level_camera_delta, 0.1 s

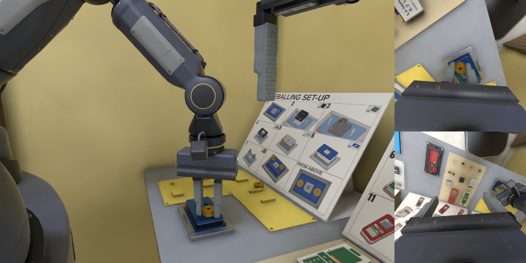R 113 0 191, 0 100 0, -67 0 75, 110. L 18 231 408, 0 100 1, -96 0 27, 25. Base. Camera 1078, 0 18 98, 100 2 0

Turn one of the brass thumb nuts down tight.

R500500500500500500500 L500500500499561501476 B500500500
